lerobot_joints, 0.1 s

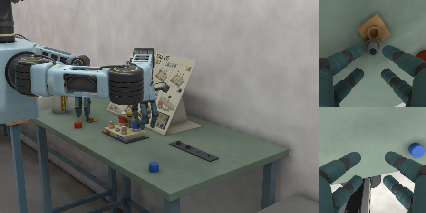R joints 87 53 -84 111 -90 94 -26, 445 -193 904, 0 0 -100, -11 -99 0, 29, tips 18 -23 131, 19 23 131, -19 22 131, -19 -22 131. L joints 91 74 -105 113 -95 77 -79, 417 326 812, -1 0 -100, -49 -87 0, 24, tips 19 20 131, 19 -20 131, -19 -20 131, -19 20 131. Torso joints 623. Base. Camera -226 -1439 1354, 49 83 -27, 86 -51 -1
{"right_j1.pos": 87.1, "right_j2.pos": 52.6, "right_j3.pos": -84.2, "right_j4.pos": 110.8, "right_j5.pos": -90.2, "right_j6.pos": 93.9, "right_j7.pos": -25.8, "right_grip.pos": 26, "right_thumb_x.pos": 18.3, "right_thumb_y.pos": -22.6, "right_thumb_z.pos": 131.2, "right_index_x.pos": 18.6, "right_index_y.pos": 23.0, "right_index_z.pos": 131.0, "right_middle_x.pos": -18.6, "right_middle_y.pos": 22.4, "right_middle_z.pos": 131.0, "right_ring_x.pos": -18.6, "right_ring_y.pos": -22.5, "right_ring_z.pos": 131.1, "left_j1.pos": 91.2, "left_j2.pos": 74.2, "left_j3.pos": -105.4, "left_j4.pos": 113.5, "left_j5.pos": -95.5, "left_j6.pos": 77.1, "left_j7.pos": -79.4, "left_grip.pos": 21, "left_thumb_x.pos": 18.6, "left_thumb_y.pos": 19.9, "left_thumb_z.pos": 131.0, "left_index_x.pos": 18.6, "left_index_y.pos": -20.0, "left_index_z.pos": 131.2, "left_middle_x.pos": -18.6, "left_middle_y.pos": -20.4, "left_middle_z.pos": 131.3, "left_ring_x.pos": -18.6, "left_ring_y.pos": 20.1, "left_ring_z.pos": 131.3, "t1.pos": 623.0, "forward.pos": 0.0, "left.pos": 0.0, "turn_left.pos": 0.0}

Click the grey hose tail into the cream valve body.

{"right_j1.pos": 87.1, "right_j2.pos": 52.6, "right_j3.pos": -84.2, "right_j4.pos": 110.9, "right_j5.pos": -90.2, "right_j6.pos": 93.9, "right_j7.pos": -25.8, "right_grip.pos": 26, "right_thumb_x.pos": 18.4, "right_thumb_y.pos": -22.1, "right_thumb_z.pos": 130.8, "right_index_x.pos": 18.6, "right_index_y.pos": 22.7, "right_index_z.pos": 130.9, "right_middle_x.pos": -18.6, "right_middle_y.pos": 22.7, "right_middle_z.pos": 131.0, "right_ring_x.pos": -18.6, "right_ring_y.pos": -22.7, "right_ring_z.pos": 131.2, "left_j1.pos": 90.3, "left_j2.pos": 74.0, "left_j3.pos": -105.8, "left_j4.pos": 113.1, "left_j5.pos": -96.3, "left_j6.pos": 75.9, "left_j7.pos": -79.3, "left_grip.pos": 21, "left_thumb_x.pos": 18.6, "left_thumb_y.pos": 20.0, "left_thumb_z.pos": 131.8, "left_index_x.pos": 18.6, "left_index_y.pos": -20.0, "left_index_z.pos": 131.2, "left_middle_x.pos": -18.6, "left_middle_y.pos": -20.5, "left_middle_z.pos": 131.2, "left_ring_x.pos": -18.6, "left_ring_y.pos": 19.5, "left_ring_z.pos": 131.3, "t1.pos": 623.1, "forward.pos": 0.1, "left.pos": 0.0, "turn_left.pos": 0.0}
